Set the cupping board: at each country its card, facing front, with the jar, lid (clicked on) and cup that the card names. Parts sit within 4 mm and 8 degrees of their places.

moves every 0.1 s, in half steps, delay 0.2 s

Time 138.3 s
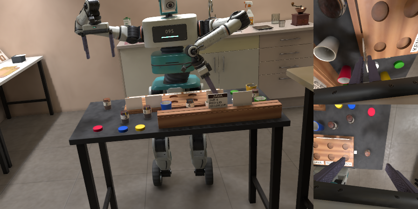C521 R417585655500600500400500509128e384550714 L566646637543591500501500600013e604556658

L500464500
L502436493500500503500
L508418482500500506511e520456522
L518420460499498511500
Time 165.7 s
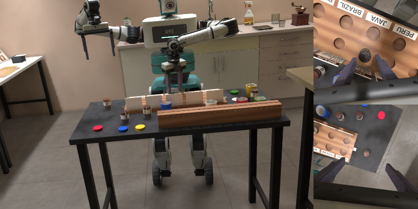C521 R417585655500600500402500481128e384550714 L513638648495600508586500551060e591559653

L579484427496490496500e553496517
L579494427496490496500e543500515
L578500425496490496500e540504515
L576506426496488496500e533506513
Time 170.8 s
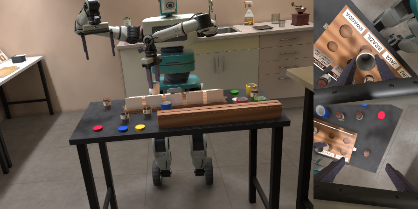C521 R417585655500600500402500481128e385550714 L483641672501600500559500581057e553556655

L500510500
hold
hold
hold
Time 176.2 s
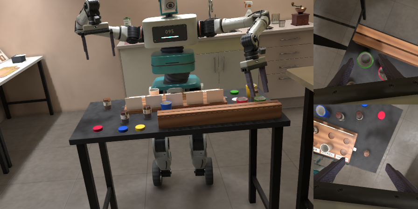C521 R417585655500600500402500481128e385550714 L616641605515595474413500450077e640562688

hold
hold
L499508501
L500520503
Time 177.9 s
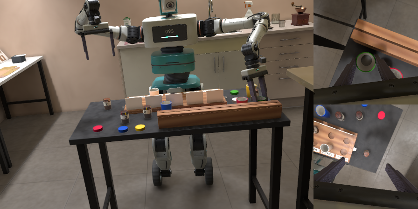C521 R417585655500600500402500481128e384550714 L616651605515595473413500450057e640564686

L500482500500500500497
L499460501
L490430501500504500500
L478410506500506500500
L454410512500512500500
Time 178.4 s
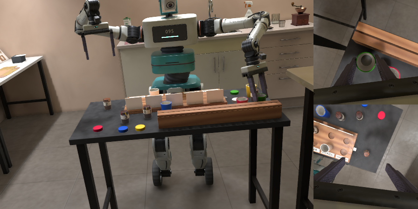C521 R417585655500600500402500481128e384550714 L615640605514595473412500452057e640562688

L432424517501520499500e493470498
L417440521501528499500e489468494
L408454523500534500500e488478489
L405468526500536500500e487484485
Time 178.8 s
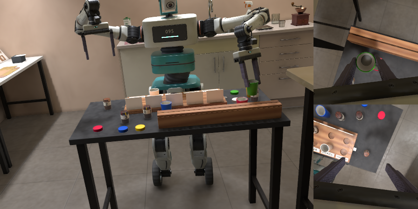C521 R417585655500600500402500481128e385550714 L602626609511595471407500464057e639556688

L404478524500536500500e484482482
L402484526501536501500e477480477
L401488527501538501500e475482474
L401490527500538500500e471484470
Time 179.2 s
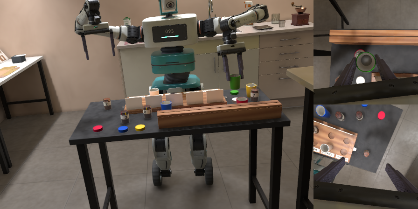C521 R417585655500600500402500481128e384550714 L581620614503595469400500491057e635552684

L401494527500536500500e465482467
L401498527501536501500e462484467
L401498527501538501500e458486465
L402500528501538501500e458488465
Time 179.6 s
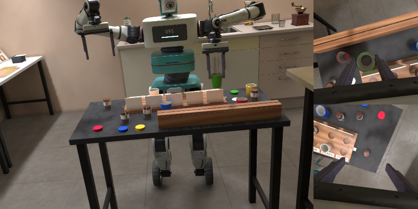C521 R417585655500600500402500481128e385550714 L559619620495595470402501519057e628548677

L402502531500536503500e452490465
L402502531499536501500e451490466
L403502533500538500500e444492464
L403504533501538501500e444494467
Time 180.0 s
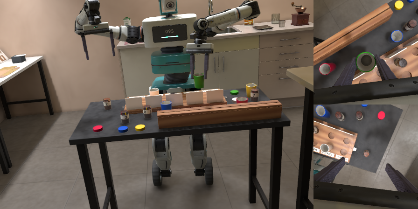C521 R417585655500600500402500481128e384550714 L537619626486595472411500546057e617546669

L405506534501536501500
L404506537499536501500
L406506539499536501500
L407508540501536501500
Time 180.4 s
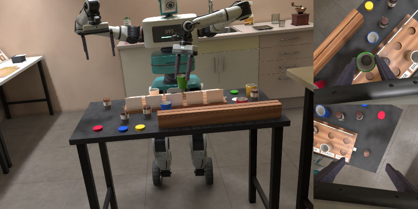C521 R417585655500600500402500481128e384550714 L514620635478595478430500571057e603545661

L407510543501538501500e429506478
L410514546500538500500e427504482
L412516546499536501500e427510485
L414518550500536503500e427516487
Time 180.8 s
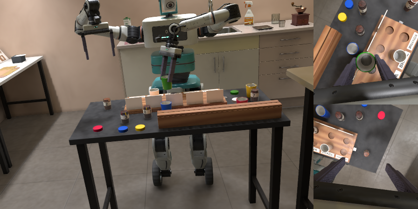C521 R417585655500600500402500481128e385550714 L493623644474595486453500588057e587546656

L416520553501536501500
L419524556500538500500
L422528559499536501500
L423532561500532503500
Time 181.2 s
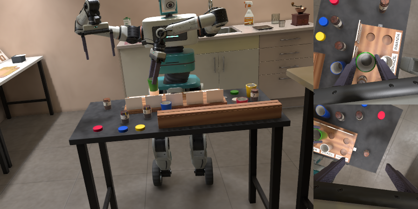C521 R417585655500600500402500481128e384550714 L475628656471595494479500598057e571551653

L421536562501528501500e417526509
L424542559500522500500
L430546554499514501500
L454544536500508503500
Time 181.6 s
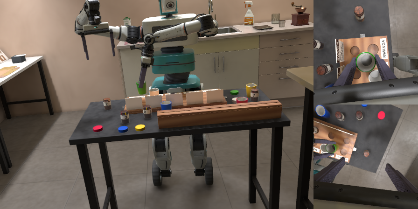C521 R417585655500600500402500481128e385550714 L460636667470595500497500600057e553557655

L478536517
L493520504
hold
hold
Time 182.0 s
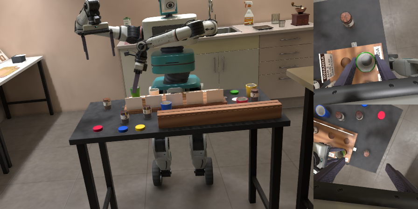C521 R417585655500600500402500481128e385550714 L453644673469595501501500600057e545562657

hold
hold
L501504499
L503510497
L501516499
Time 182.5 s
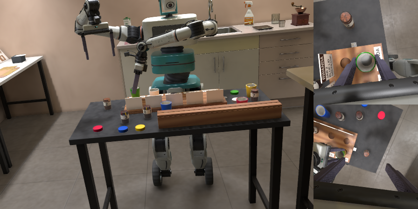C521 R417585655500600500402500481128e384550714 L453644672469595500500500600057e546562657

L500518500
L500518500
L500518500
hold
